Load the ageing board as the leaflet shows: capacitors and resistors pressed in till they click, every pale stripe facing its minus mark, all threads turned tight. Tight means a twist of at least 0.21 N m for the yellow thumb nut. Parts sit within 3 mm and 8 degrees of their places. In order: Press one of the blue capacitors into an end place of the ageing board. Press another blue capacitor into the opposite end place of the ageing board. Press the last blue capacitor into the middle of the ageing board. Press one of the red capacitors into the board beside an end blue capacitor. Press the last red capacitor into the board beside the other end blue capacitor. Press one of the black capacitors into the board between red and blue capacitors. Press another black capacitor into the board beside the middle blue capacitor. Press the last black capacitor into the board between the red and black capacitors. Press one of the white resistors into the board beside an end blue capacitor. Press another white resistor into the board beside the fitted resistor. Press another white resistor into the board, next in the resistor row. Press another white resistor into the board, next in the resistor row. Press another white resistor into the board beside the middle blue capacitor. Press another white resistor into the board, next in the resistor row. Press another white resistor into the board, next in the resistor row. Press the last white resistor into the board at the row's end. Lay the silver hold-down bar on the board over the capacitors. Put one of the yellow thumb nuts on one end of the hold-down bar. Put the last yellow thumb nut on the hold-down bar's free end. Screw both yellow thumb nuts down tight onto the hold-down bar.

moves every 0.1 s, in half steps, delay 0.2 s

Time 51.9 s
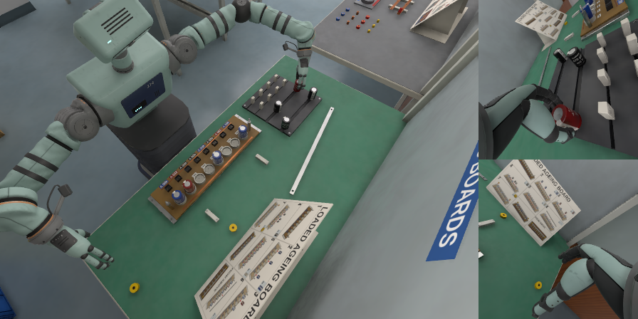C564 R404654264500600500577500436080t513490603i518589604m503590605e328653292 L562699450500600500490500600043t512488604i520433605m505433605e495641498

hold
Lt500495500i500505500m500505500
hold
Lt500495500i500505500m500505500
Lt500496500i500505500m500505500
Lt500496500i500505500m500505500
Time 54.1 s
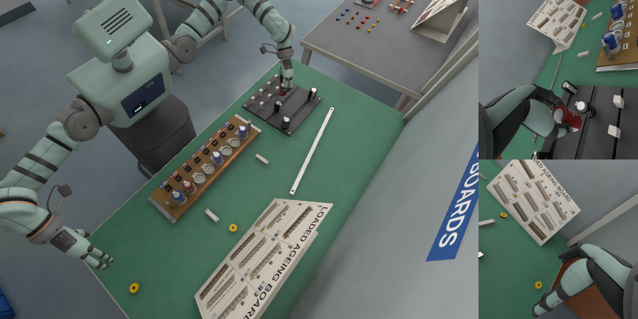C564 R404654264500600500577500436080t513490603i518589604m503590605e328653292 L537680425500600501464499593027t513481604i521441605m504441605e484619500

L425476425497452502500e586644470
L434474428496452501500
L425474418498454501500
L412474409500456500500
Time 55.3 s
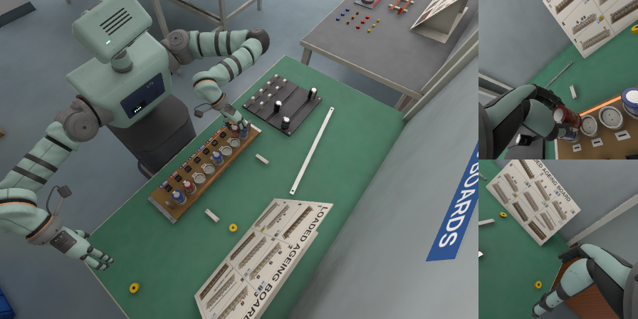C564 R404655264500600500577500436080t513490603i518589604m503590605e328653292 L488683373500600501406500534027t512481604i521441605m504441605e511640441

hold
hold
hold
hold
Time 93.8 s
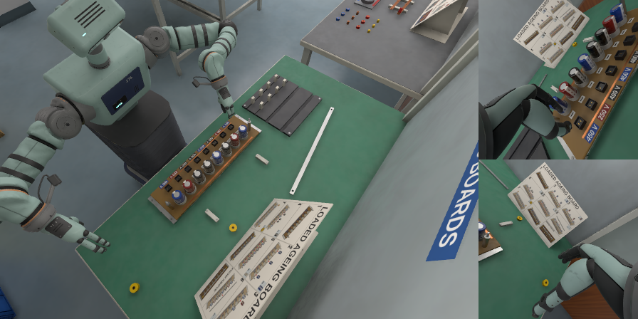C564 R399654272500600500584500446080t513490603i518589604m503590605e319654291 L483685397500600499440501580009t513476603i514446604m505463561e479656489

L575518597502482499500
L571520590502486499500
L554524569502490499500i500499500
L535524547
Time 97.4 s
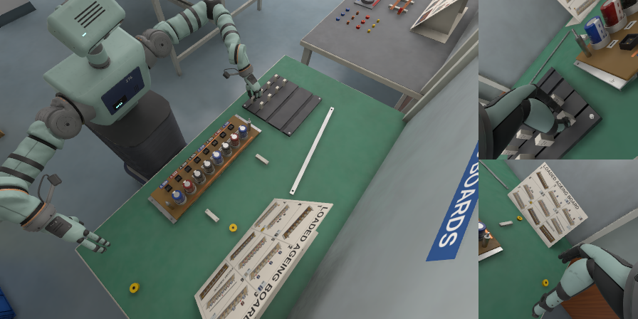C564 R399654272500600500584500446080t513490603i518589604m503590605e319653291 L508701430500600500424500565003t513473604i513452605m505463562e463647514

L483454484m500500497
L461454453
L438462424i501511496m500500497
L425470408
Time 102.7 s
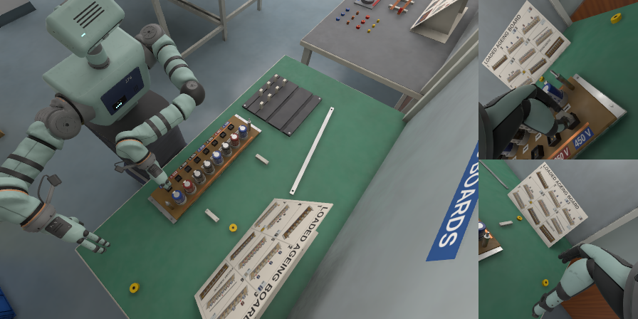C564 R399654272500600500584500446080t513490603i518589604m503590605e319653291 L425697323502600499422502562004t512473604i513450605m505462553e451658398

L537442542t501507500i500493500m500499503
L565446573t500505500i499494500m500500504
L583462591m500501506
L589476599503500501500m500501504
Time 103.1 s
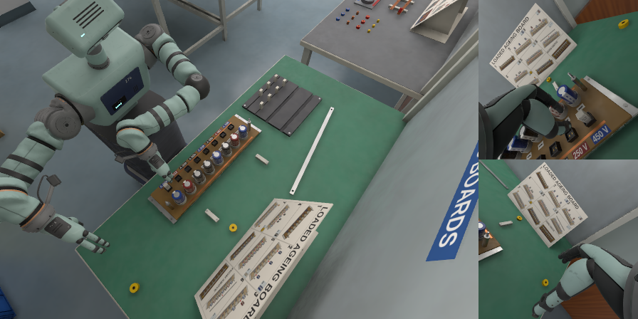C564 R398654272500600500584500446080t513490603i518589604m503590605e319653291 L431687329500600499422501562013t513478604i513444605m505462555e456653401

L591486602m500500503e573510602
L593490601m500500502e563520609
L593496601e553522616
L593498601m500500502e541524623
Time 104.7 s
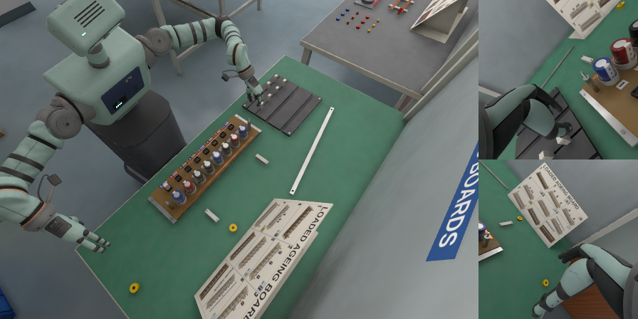C564 R399654272500600500584500446080t513490603i518589604m503590605e319653291 L511688414499600500423500564014t512480604i513442605m505464562e474659498

L518520522
hold
hold
hold
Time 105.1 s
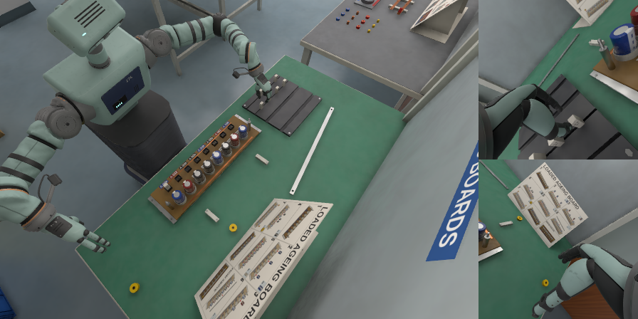C564 R399654272500600500584500446080t513490603i518589604m503590605e319653291 L519694422500600500423500564014t512480604i513442605m505464562e470660504

hold
L496510500
L493524499
L494528501
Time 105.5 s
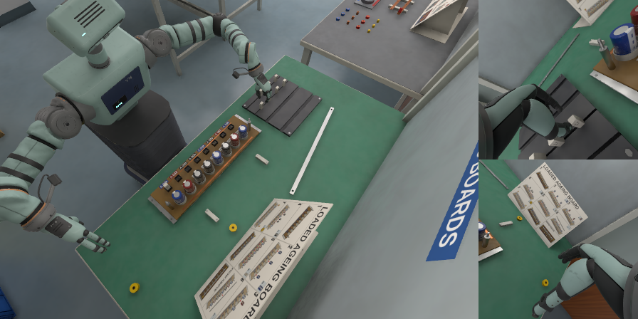C564 R399654272500600500584500446080t513490603i518589604m503590605e319653291 L519694422500600500423500563014t512480604i513442605m505464562e470660504

L496524502
L498516501
L498508501
L498502501
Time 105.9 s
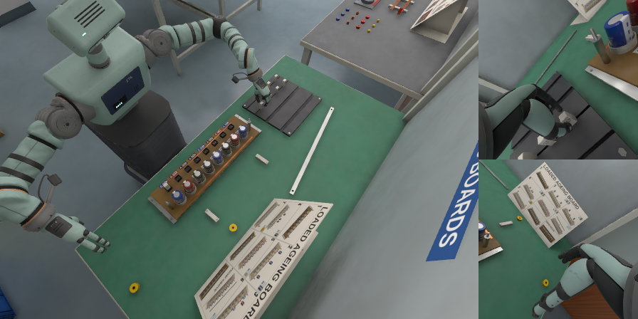C564 R399654272500600500584500446080t513490603i518589604m503590605e319653291 L518700422500600500423500563014t512480604i513442605m505464562e469663505

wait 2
Lt500499500i500503500
Lt500496500i500505500
Li500505500
Li500505500
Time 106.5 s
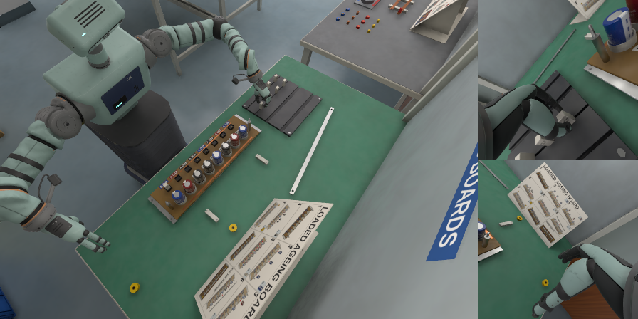C564 R399654272500600500584500446080t513490603i518589604m503590605e319653291 L518701422500600500423500563014t512479604i513443605m505464562e469664505

Lt500497500i500505500
Li501505500
Lt500497501i501506500
Lt500497500i501506500
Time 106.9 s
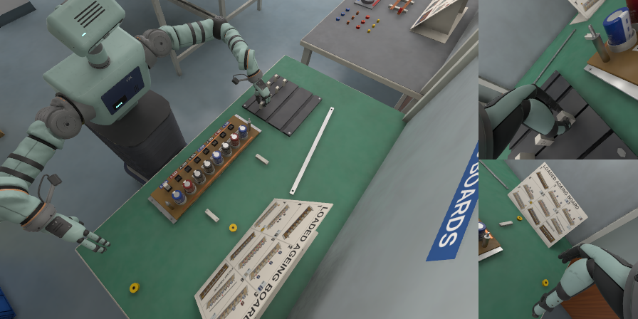C564 R399654272500600500584500446080t513490603i518589604m503590605e319653291 L518701422500600500423500563007t513476604i513449606m505464562e469664505

Lt501500500i500502499
Lt501495498i501505497
Lt501490497i502509496m500500498
Lt501487496i502511496m500500497
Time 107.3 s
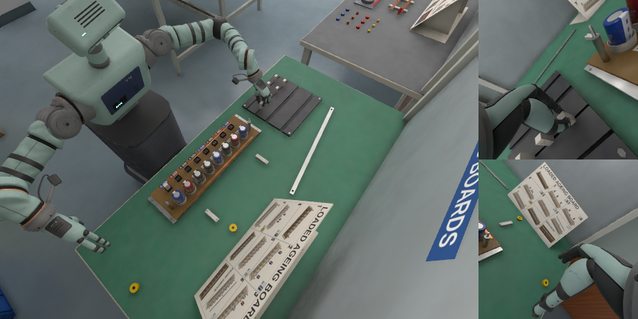C564 R399654272500600500584500446080t513490603i518589604m503590605e319653291 L518701422500600500423500563004t513474605i514453606m505464562e469664505

L498494501
L493474495i501511496m500500497
L481454485m500500497
L456450457
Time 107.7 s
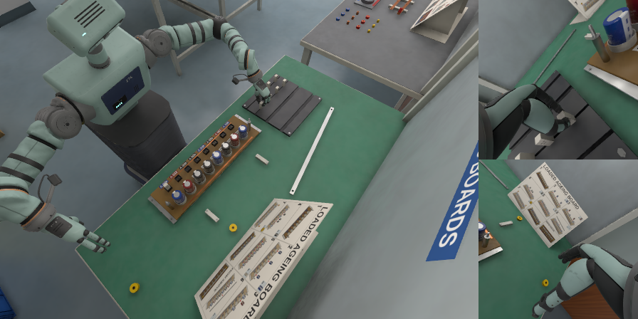C564 R399654272500600500584500446080t513490603i518589604m503590605e319653291 L518701422500600500423500563002t513473604i514453605m505464560e469664505

L429456430m500500497
L414466413
L409474407
L407478403m500500498
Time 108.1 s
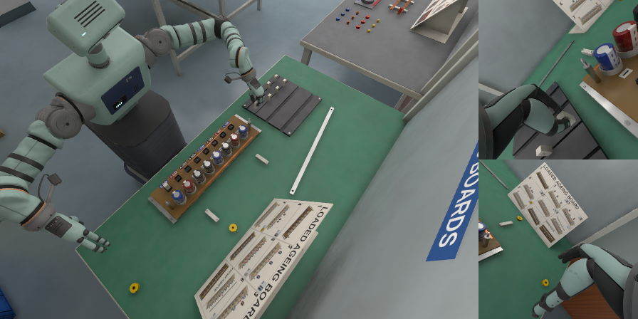C564 R399654272500600500584500446080t513490603i518589604m503590605e319653291 L509692413500600500423500563002t513473604i514453605m506464556e473661499

L407482403e532510390
L405486404e525506380
L405486404498502501500m500499499e516496376
L406488406e506490372
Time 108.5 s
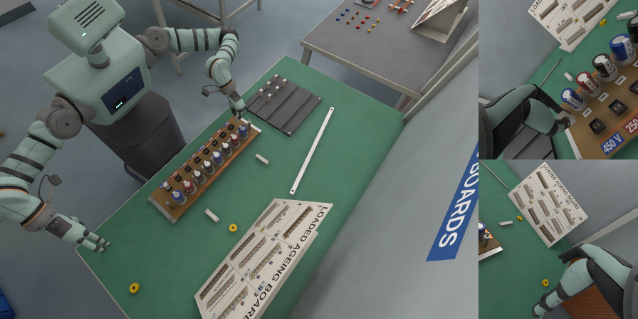C564 R399654272500600500584500446080t513490603i518589604m503590605e319653291 L489688391500600500423500563002t513473604i514453605m506463554e481662478

L406490406e494484371
L406492406e482482370
L406492406e468482373
L406496406e456486376
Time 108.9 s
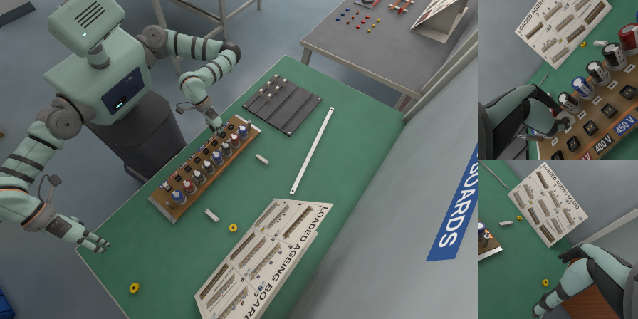C564 R399654272500600500584500446080t513490603i518589604m503590605e319653291 L468686370500600500423500564002t513473604i514453605m506462553e483659450

L407498408e445490384
L411506410e436500393
L418512416e432508409
L438522437e445518434
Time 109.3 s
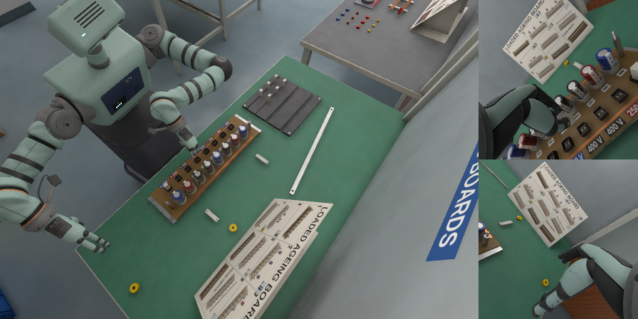C564 R399654272500600500584500446080t513490603i518589604m503590605e319653291 L448686348501600501423500564002t513473604i514453605m506462553e474654423

L459528462e463526461
L480520483
hold
hold
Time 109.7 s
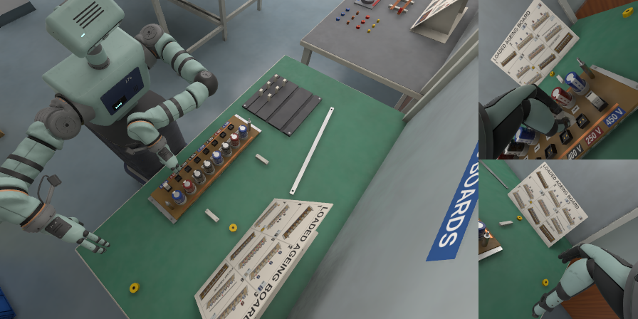C564 R398655272500600500584500446080t513490603i518589604m503590605e319653291 L434691334501600501423500564002t513473604i514453605m506462553e462656407

hold
hold
hold
L502496504
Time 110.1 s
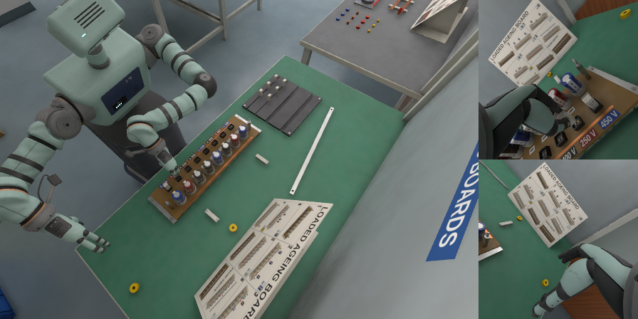C564 R399654272500600500584500446080t513490603i518589604m503590605e319653291 L433692333500600500423500564002t513473604i514453605m506462553e461657407

hold
hold
hold
L502506504499498498500
L504514503500494496500
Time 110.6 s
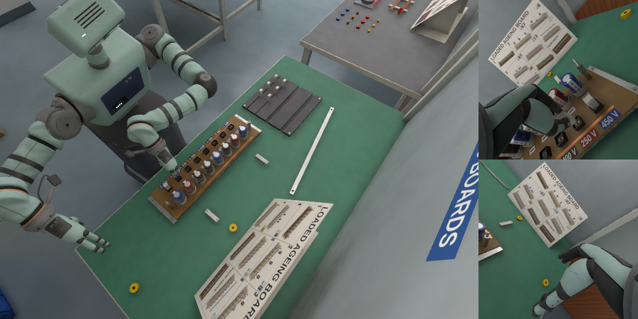C564 R399654272500600500584500446080t513490603i518589604m503590605e319653291 L433692333500600500423500564002t513473604i514453605m506462553e461657407

L501516502
L499514503
L499510503
L499506503
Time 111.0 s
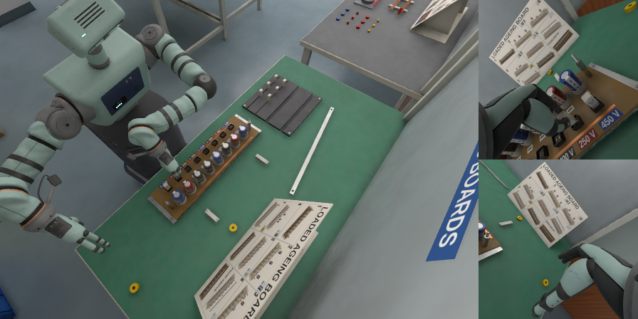C564 R399654272500600500584500446080t513490603i518589604m503590605e319653291 L434695333502600500422501562002t513473604i514453605m506462553e461658407

hold
hold
L499502503t501487496i502514495
Lt502479492i504521490
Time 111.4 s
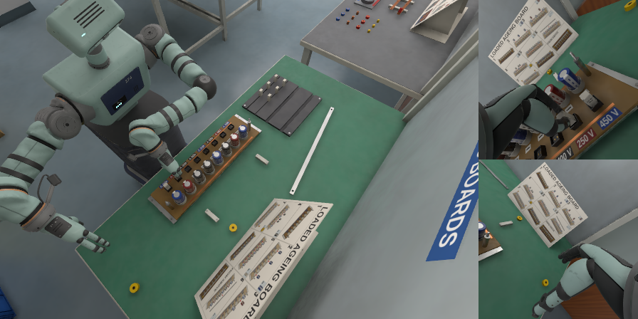C564 R398654272500600500584500446080t513490603i518589604m503590605e319653291 L434696333502600500422502562002t513473604i514453605m506462553e461660407

L497506504t503478491i505522489
L497510504t503477491i505523489
L499512503
L499514503
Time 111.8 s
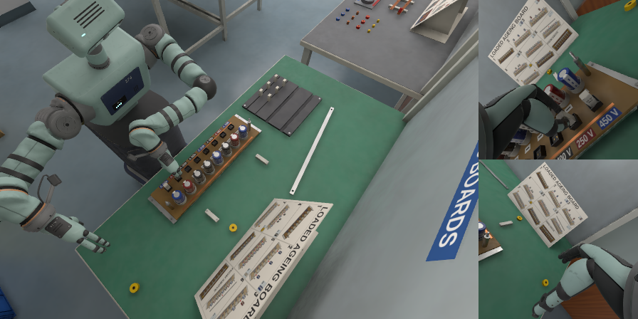C564 R398654272500600500584500446080t513490603i518589604m503590605e319653291 L434697333502600500422502562001t512472604i514454605m506462553e461660407

hold
hold
hold
L500504504t501488496i502512495
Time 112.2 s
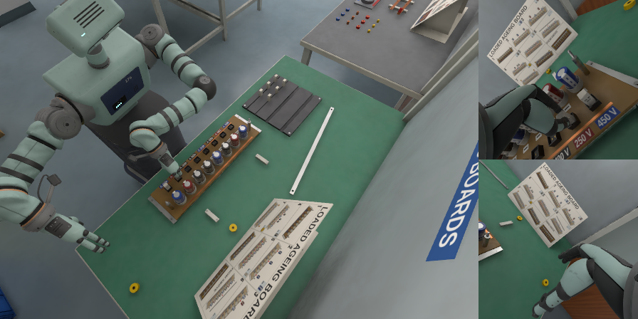C564 R398654272500600500584500446080t513490603i518589604m503590605e319653291 L434698333502600499422502562001t512472604i514454605m506462553e461661407

L500500504t500499500i500501500
L501496502t500501500i500499500
L502490504t500501500i500499500
L504470509501500502500t500501500i500498500
L511450517t500502500i500497500
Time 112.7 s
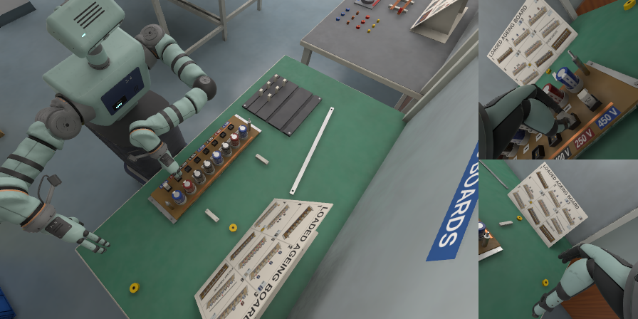C564 R399654272500600500584500446080t513490603i518589604m503590605e319653291 L434697333502600500422501562004t512474604i513452606m506462553e461660407

L533450548499500503500t500507500i499490500m500500502
L561462582t500505500m500501506
L577474600t500502500i499494500m500500504e568500596
L582484607m500500502e561510610
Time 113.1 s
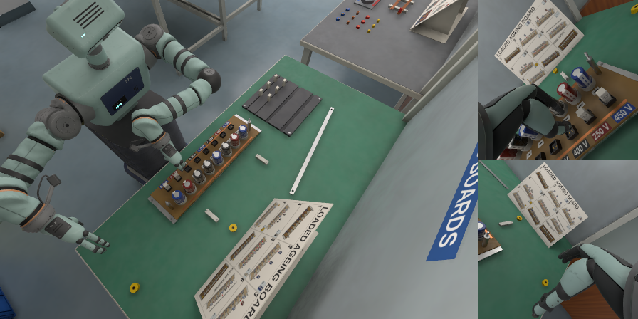C564 R398654272500600500584500446080t513490603i518589604m503590605e319653291 L439689340500600499422501562011t512479604i513446606m506463554e465655411

L583492608m500500502e552514619
L581496609e543518626
L581498609e530520632
L583498608m500500502e517520637
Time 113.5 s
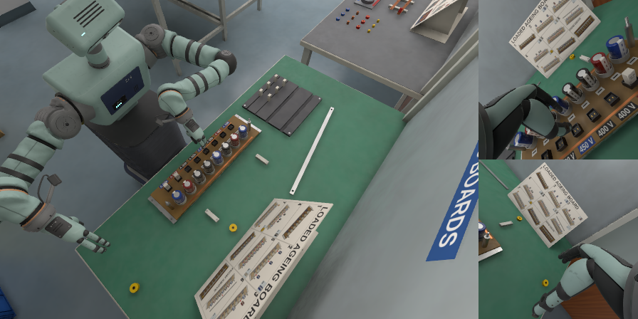C564 R399654272500600500584500446080t513490603i518589604m503590605e319653291 L457686363500600499422501562014t512479604i512443606m506463558e479656435

L584500610502502499500e502520640
L584502610e489516640
L584504610m499500502e476506635
L583504608e464496630
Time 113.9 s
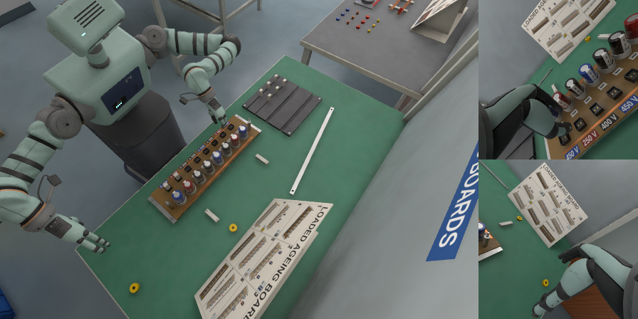C564 R399654272500600500584500446080t513490603i518589604m503590605e319653291 L475686386500600499422501563013t512479604i512443606m506463560e483660466

L582504607502500499500e455486621
L583504608m500500501e448476606
L582506607502500499500e446470594
L582508607e448464575
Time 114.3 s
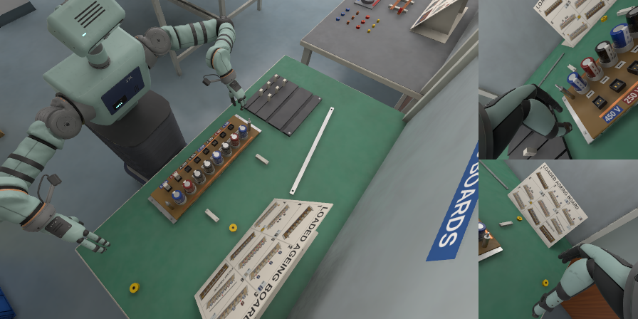C564 R399654272500600500584500446080t513490603i518589604m503590605e319653291 L494687409500600499423500563013t512479604i512443606m505464562e476659495

L578510604e452464560
L572514596
L556518577
L537520553
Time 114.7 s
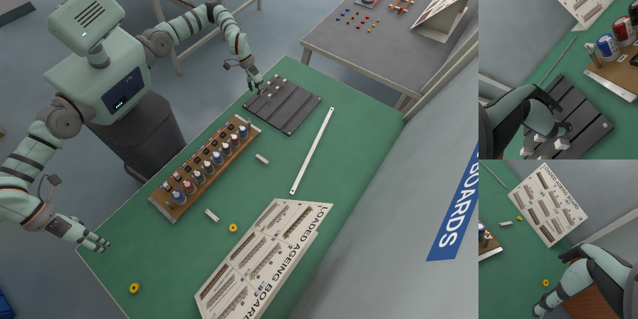C564 R399654272500600500584500446080t513490603i518589604m503590605e319653291 L512690432500600500423500563013t512479604i512443606m505464562e464650513

L518512527
L503502510
L497498504
hold
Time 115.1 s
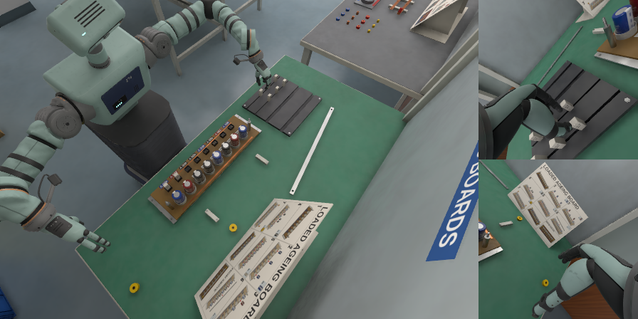C564 R399654272500600500584500446080t513490603i518589604m503590605e319653291 L519693441500600500423500563013t512479604i512443606m505464562e459648518

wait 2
L496498500
hold
L496498502
hold
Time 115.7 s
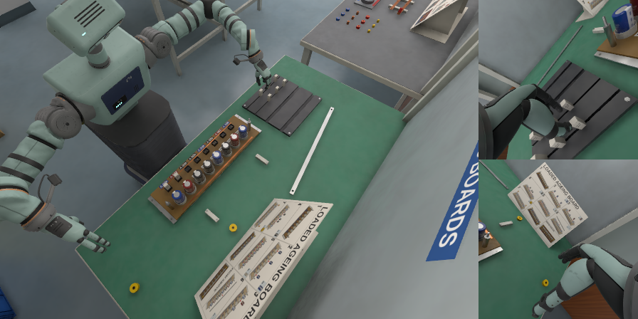C564 R399654272500600500584500446080t513490603i518589604m503590605e319653291 L519693441500600500423500563013t512479604i512443606m505464562e459648518

hold
L493510504500502500500
L489524505
L493528504500502500500
L496526502
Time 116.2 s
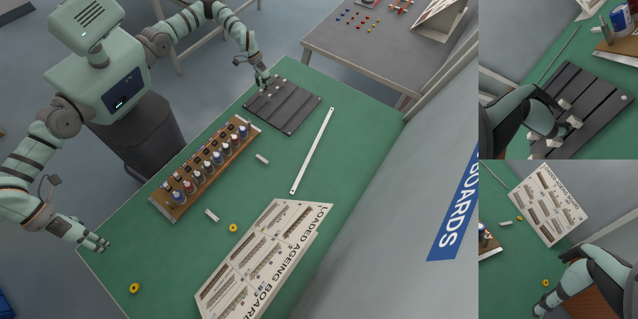C564 R399654272500600500584500446080t513490603i518589604m503590605e319653291 L518696441500600500423500564013t512479604i512443606m505464562e459648518

L498518501
L499508503
L497502504
L496498502
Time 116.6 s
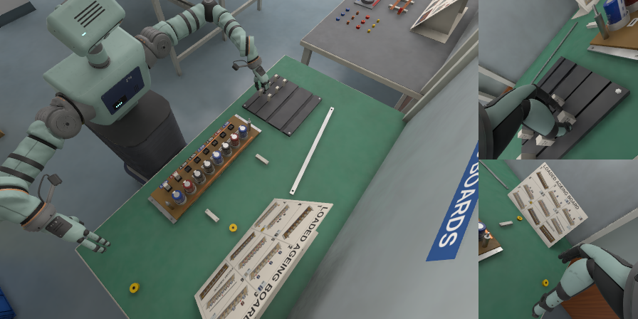C564 R399654272500600500584500446080t513490603i518589604m503590605e319653291 L518701442500600500424500564013t512479604i512443606m505464562e459652518

hold
hold
Lt500497500i500505500
Lt500495500i500507500
Li501507499
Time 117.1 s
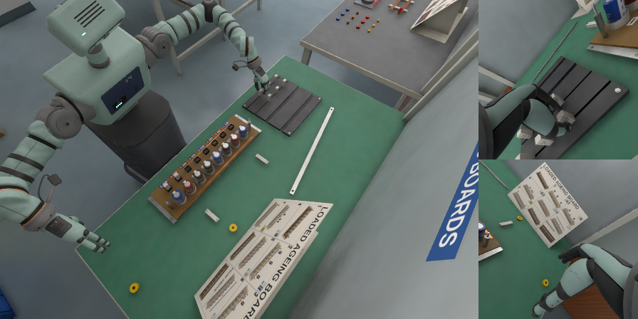C564 R399654272500600500584500446080t513490603i518589604m503590605e319653291 L518701442500600500424500564013t512479604i512443606m505464562e459652518

Lt500496500i501508499
Lt500496500i501506500
Lt500496500
Lt500497499i500502499
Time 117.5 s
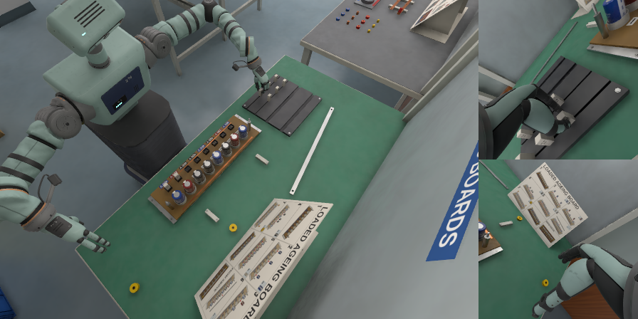C564 R399654272500600500584500446080t513490603i518589604m503590605e319653291 L518701442500600500424500564004t512474604i513451605m505464563e459652518

Lt501493498i501507497m500500498
Lt501489496i502511495m500500497
Li502511495
L498494501t501488496i502512495m500500497
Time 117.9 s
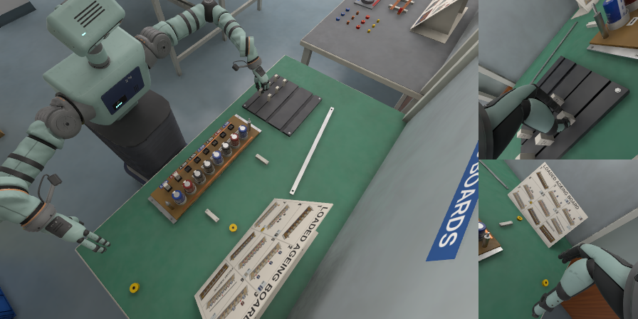C564 R399654272500600500584500446080t513490603i518589604m503590605e319653291 L518701442500600500424500564002t513473604i513452605m505463562e459652518

L493474495i502512496m500500497
L483454484
L459450453m500500497
L435458423
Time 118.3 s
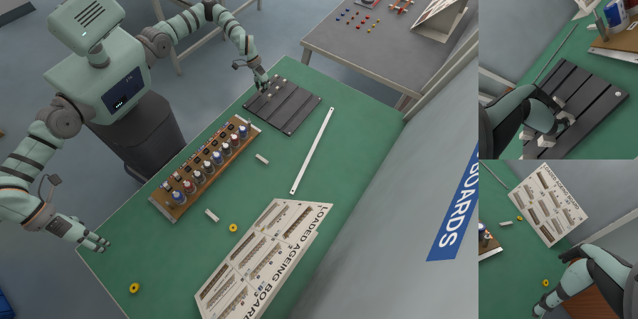C564 R399654272500600500584500446080t513490603i518589604m503590605e319653291 L517698440500600500423500564002t512472604i514453605m505463558e459651518

L423470404
L420478397498500501500m500500498
L416484394
L414486395
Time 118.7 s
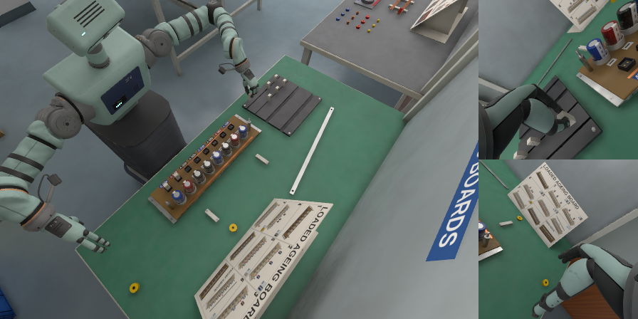C564 R399654272500600500584500446080t513490603i518589604m503590605e319653291 L503691423500600501423500564002t512472604i514453605m505463556e465651512

L414488395t503488496m500499498e556538383
L417490396e548528371
L416492394e537514363
L414492395e524504359
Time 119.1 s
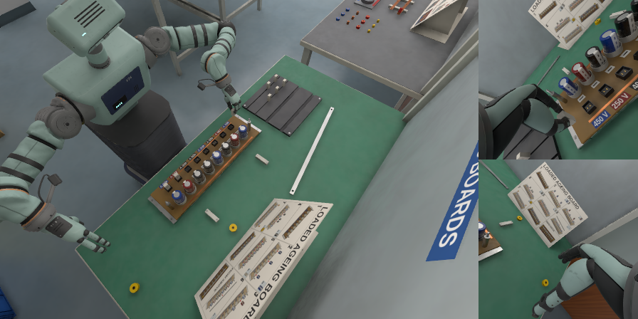C564 R399654272500600500584500446080t513490603i518589604m503590605e319653291 L485689399500600500423500564002t513472604i514453605m505463553e478660490

L415492397e509496357
L415494397e497492359
L415498397e483490363
L416500399e468490368
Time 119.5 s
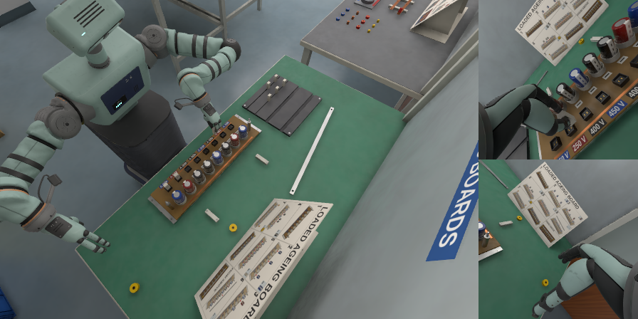C564 R399654272500600500584500446080t513490603i518589604m503590605e319653291 L466688376500600501423500564002t513472604i514453605m505462553e483660459

L420500401e458496380
L425504408e451502393
L442512428e455512422
L461516453
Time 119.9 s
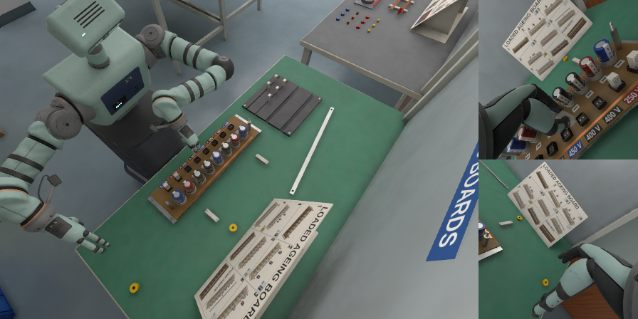C564 R399654272500600500584500446080t513490603i518589604m503590605e319653291 L448689353501600501423500564002t513472604i514453605m505462553e477657429

L480510478t501489497
L494502496
hold
hold
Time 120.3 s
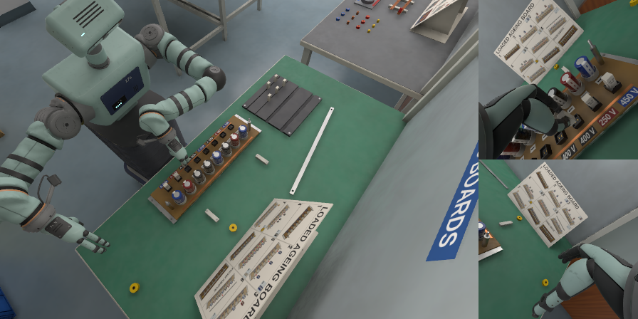C564 R398654272500600500584500446080t513490603i518589604m503590605e319653291 L441692343500600501423500564002t513472604i514453605m505462553e469658417

hold
hold
L502496504
hold
L502496504
